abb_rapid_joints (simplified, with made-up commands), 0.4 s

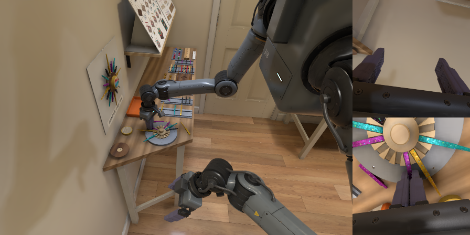R joints 13 4 1 70 -24 -83 45, 498 -253 28, 0 -1 -100, 39 92 -1, 6. L joints -18 46 -44 130 31 -63 31, 330 210 156, 56 0 -83, 0 100 0, 94. Torso joints 670. Base. Camera 305 520 794, 5 -74 -67, -100 -9 3
T_ROB_R: MoveAbsJ [13.4,3.7,1.0,69.7,-24.3,-82.6,45.0], v10, fine, tool0;
T_ROB_R: g_MoveTo 5.8;
T_ROB_L: MoveAbsJ [-17.6,45.8,-44.4,129.7,30.9,-62.8,31.1], v10, fine, tool0;
T_ROB_L: g_MoveTo 94.0;
Set_torso [669.9];
Set_base [0.0,0.0,0.0];

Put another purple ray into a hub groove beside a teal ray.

T_ROB_R: MoveAbsJ [13.4,3.1,2.9,71.1,-25.8,-84.5,43.9], v30, fine, tool0;
T_ROB_R: g_MoveTo 20.8;
T_ROB_L: MoveAbsJ [-17.6,45.8,-44.4,129.7,30.9,-62.8,31.2], v10, fine, tool0;
Set_base [-0.1,-0.1,0.0];
